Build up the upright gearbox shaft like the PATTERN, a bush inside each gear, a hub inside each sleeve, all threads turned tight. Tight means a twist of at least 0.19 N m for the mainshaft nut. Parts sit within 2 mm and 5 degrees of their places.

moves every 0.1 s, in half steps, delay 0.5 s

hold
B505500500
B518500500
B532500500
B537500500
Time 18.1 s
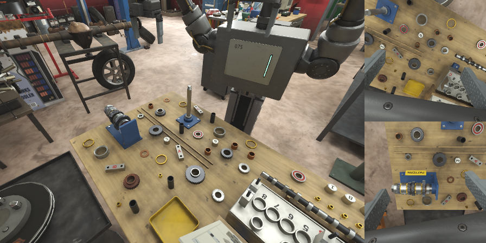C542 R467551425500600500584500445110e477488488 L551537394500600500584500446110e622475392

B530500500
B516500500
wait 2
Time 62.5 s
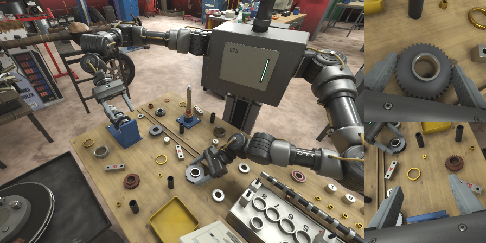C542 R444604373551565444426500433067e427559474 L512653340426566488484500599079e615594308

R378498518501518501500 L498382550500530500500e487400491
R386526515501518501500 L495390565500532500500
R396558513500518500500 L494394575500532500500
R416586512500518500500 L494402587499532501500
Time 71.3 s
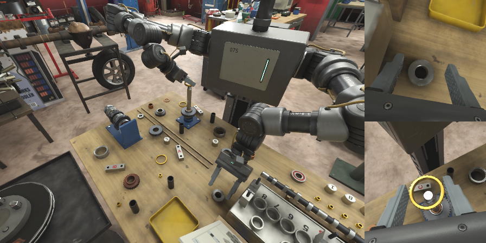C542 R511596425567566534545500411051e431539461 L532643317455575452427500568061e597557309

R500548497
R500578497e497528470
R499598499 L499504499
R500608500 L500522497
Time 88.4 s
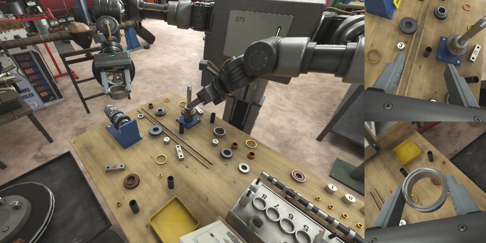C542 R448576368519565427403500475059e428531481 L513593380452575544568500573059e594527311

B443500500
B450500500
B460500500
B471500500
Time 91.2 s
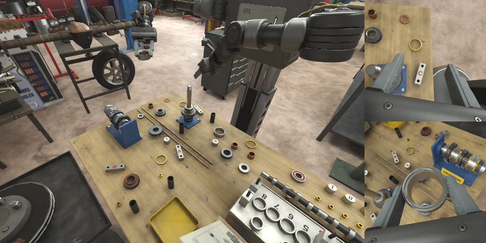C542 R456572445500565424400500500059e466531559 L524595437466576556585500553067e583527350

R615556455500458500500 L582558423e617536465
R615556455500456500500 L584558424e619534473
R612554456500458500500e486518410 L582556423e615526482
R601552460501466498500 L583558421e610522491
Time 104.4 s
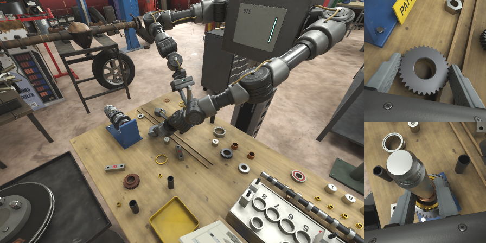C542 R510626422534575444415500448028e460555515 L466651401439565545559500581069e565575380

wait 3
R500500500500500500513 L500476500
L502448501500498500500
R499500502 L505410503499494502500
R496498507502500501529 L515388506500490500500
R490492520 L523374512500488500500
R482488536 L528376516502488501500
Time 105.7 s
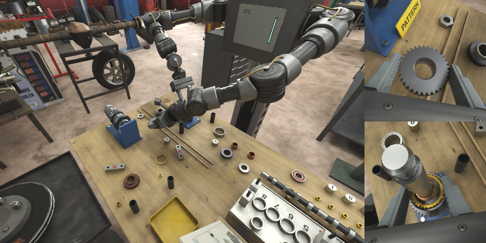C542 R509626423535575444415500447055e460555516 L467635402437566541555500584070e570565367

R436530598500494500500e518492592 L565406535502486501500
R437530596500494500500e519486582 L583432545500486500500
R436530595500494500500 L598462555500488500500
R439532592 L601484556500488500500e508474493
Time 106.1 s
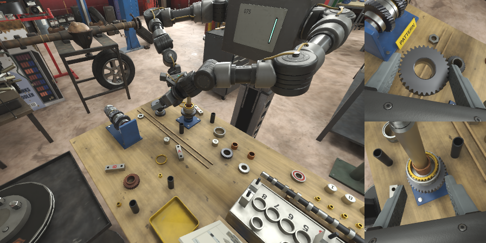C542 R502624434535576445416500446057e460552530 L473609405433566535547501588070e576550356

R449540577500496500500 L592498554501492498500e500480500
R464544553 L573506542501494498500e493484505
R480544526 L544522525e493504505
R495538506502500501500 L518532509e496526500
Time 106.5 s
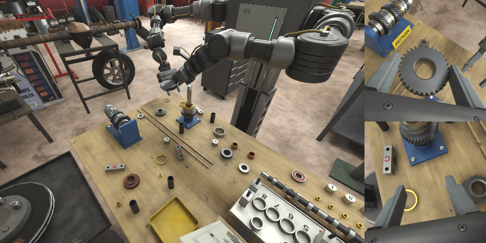C542 R488630455537575446418500443057e464550549 L487590412430566528538501593070e581538351

R501522498 L505524503e498522499
L503508499e499508497
R502500501 Le499502497
hold
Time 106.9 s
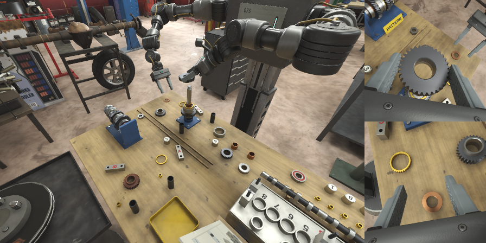C542 R478638471539575447420499440057e467550559 L506588423428566523532501595070e582534350

hold
hold
hold
R501500498 L498498499
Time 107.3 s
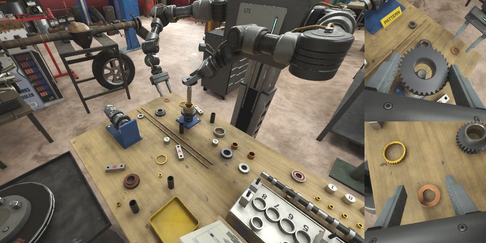C542 R476643472539575447420500440057e467552557 L508593424428566523531500595070e582537350

L498498499
R500500500
hold
hold
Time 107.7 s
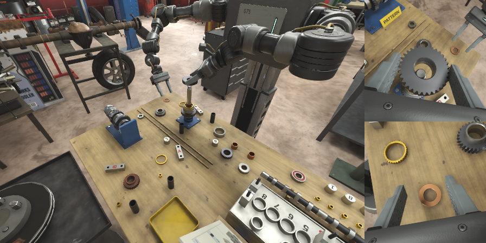C542 R477643472539575447420500440057e467553558 L508593424429566523531500595070e582538350

hold
L502516501
L504536502
L504562500e510562494
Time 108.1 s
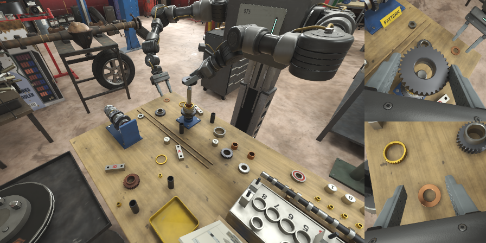C542 R476643472539576447420500440057e467553557 L507593424429566523531500595070e582538350

R500504500 L501576498e515578497
R502524501 L501588498502500501500e521586498
R502544501 L503586499
R502550501 L503564499
R500544500 L502538501
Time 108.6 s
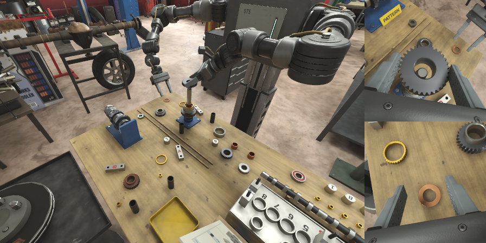C542 R477643472539576447420500440057e467553557 L508597424429566523531500595070e582542350

R501526503 L502524501
R501510503500500500473 L503526499
L503526499
L502526501
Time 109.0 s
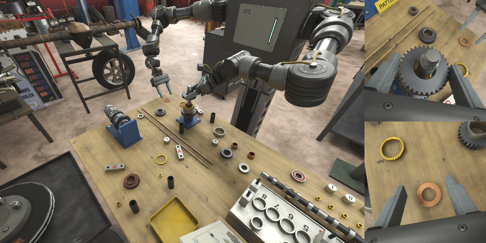C542 R477648472539576447420500440057e466555556 L508615424428566524531500595070e586559350

L500516500
hold
hold
hold
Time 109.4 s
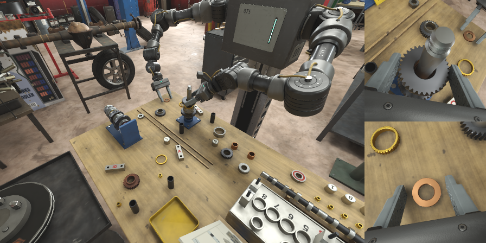C542 R477654472539575447420500440057e466558553 L508622424428566524531500595070e588566351

hold
R500478500 L500502500500500500513
R500450500
R501414498500498500500 L505500498
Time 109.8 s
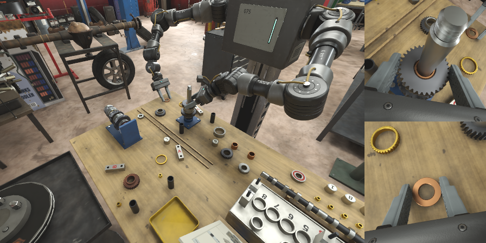C542 R477654472539575447420500440041e466558553 L508626424428565524531500595070e589569351

R507394495 L511496497
R521392472500496500500 L524492492
R537402445 L544490484498502499500
R550416424501494498500 L571490467499504497500
R556426416e476474441 L590492447500506496500
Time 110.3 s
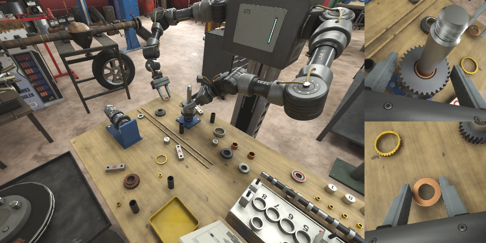C542 R476649472539576447420500440041e467556556 L507626424428565524531500595083e589569351

R558428413500496500500 L597502428498506495500
R561430412500496500500 L594514418498506495500e623482448
R560430414500496500500 L590522411498508495500
R557430415500496500500 L585520409498508495462
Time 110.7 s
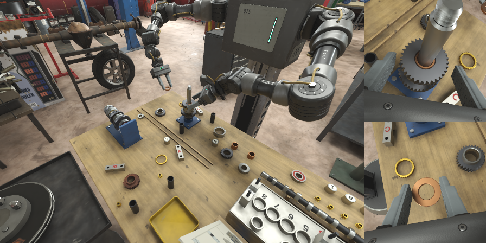C542 R480628467540576448421499439041e466548558 L513625423428566524532500595083e593568348

R556432416498496499500e489464411 L586520411498508495500
R555434418498496499500 L586522411498508495500
R551442427 L587522410496508494500e616468497
R543458439500498500500 L586520407496508494500e607464505
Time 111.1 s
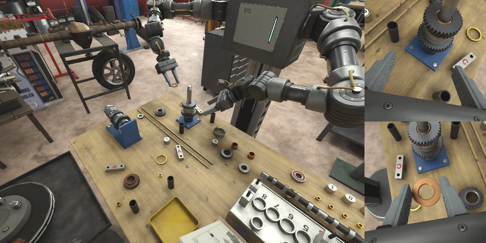C542 R492613449542576450423500436041e461543544 L532625409432569526535500594083e615565338

R526492462 L585522409498508495500e598466510
R510520485 L584526415498506495500
R501522498 L569528427498504495500
L552536446497504496500
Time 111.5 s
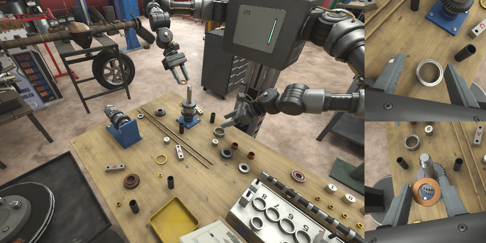C542 R504599431543575451425500434041e459536525 L550630390436571529541500591051e642561333

L529542470
L510540489
L501526498
hold
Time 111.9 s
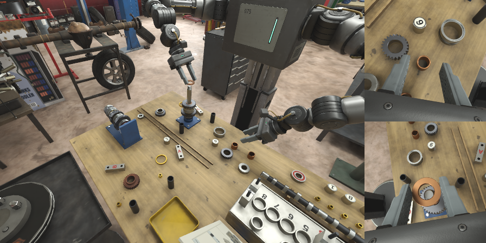C542 R511595422544575451425500433041e459534514 L568634371440574531546500589045e664555334

hold
hold
hold
hold
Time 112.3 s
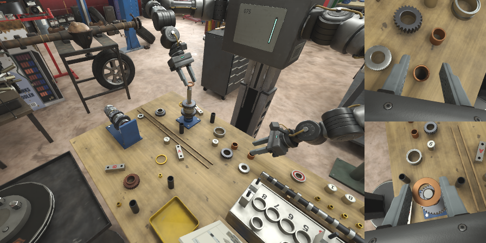C542 R511597422544575451425500433041e459534514 L575642363442575531547500588045e668556336

R498512499
R497526501
R497530501
R497528501 L500502500
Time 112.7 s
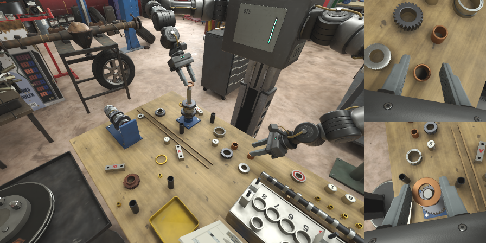C542 R510597422544575451425500433041e459534514 L575643363442575531547500588045e668556336

R500536500 L502516501
R502548501 L502532501
R500574500 L501536498
R498590499 L500530500500500500472
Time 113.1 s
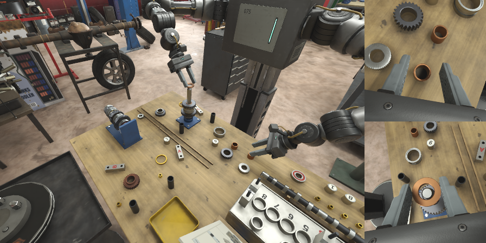C542 R510599422544575451425500433041e459536514 L575643363442575531547500588045e668556336

R500576500 L500518500
R500546500
R500522500
hold
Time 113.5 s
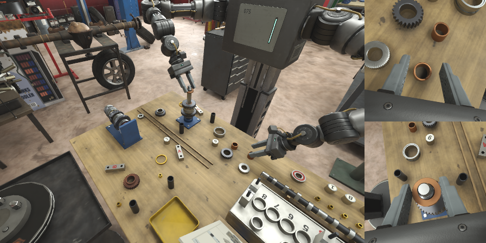C542 R510607422544575451425500433041e459541514 L576647363442575531547501588045e667558336

hold
hold
hold
hold
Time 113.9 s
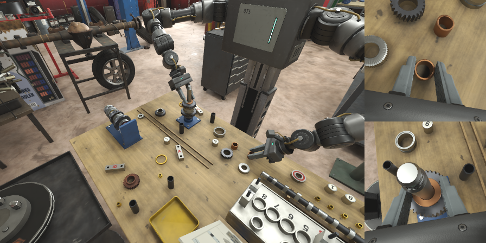C542 R510622422544575451425500433041e460551513 L575651363442575531547500588028e666560336

R500500500500500500500
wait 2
L500500500
R500500500500500500513 L500492500
L500468500
L497438501
R495500504 L496408503501504498500
R490498511502502501522 L486396513503506499500
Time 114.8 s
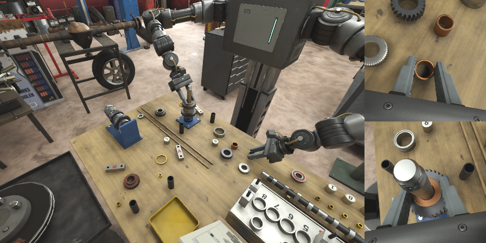C542 R510623422544575451425500433041e460552513 L576651363442575531547500588028e666560336

R483494520500506500500 L460402538502506501500
R471490530498514499500 L436418559500506500500
R451490542496530498500 L421436572501506498500e409482476
R432498546493542496500 L413444577500506500500
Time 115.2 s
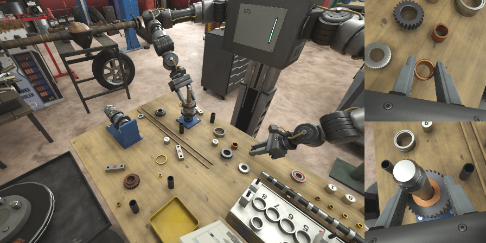C542 R510623422544575451425500433054e460552513 L576642363442575531547501588028e668557336

R421518536493548496500 L415448578500506500500
R416534524493550496500 L417448579500508500500
R415540517492550498500 L416450576500508500500
R416540515492550498500 L414450575500506500500e374470505
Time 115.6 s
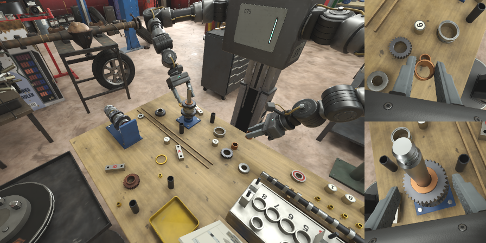C542 R505621427540575447420500439076e460551519 L566623371443575533551500586028e665550334

R415542517492550498500 L413448577500506500500e370462517
R422542516491546500500 L416450576500506500500e378460523
R441546515493540501500 L417450579499506502500
R462546508495528502500e510528503 L418448577499504502500
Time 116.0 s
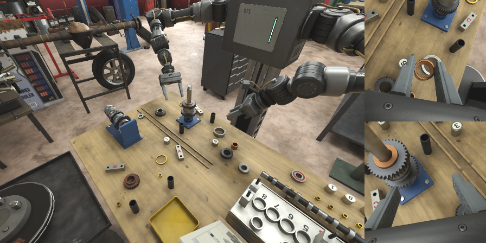C542 R488626434521571433404500470076e461555537 L548612388445576536555500583028e641547331

R484542501497516501500 L419450575500504500500
R496532498 L421454572502504501500
R502518501 L430464563500504500500
L445480550
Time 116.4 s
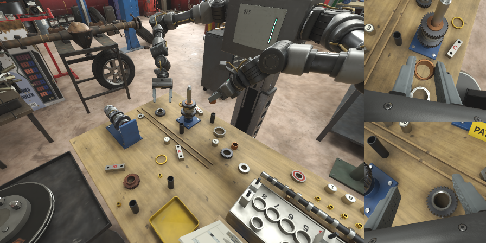C542 R472635437497567426400500504076e465562546 L530602404447576539559500581028e614540334

L473506527
L494522508501500503500
L501518498
hold
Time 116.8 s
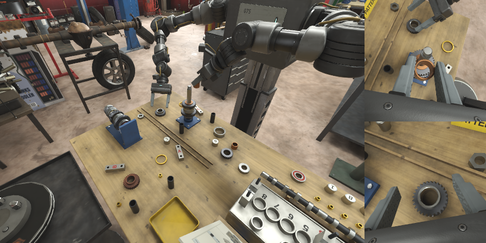C542 R468643438489566426401500515076e466567546 L513592420448576540561500579028e591532344

hold
hold
hold
hold
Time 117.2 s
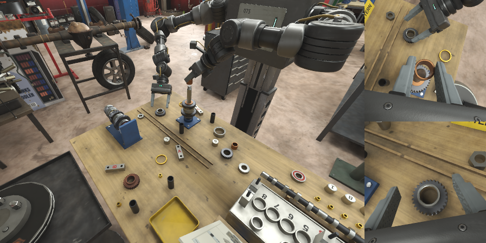C542 R468643438489566425401500515076e466567546 L507593425448576541562500579028e583533350

hold
L503498499
hold
R500500500
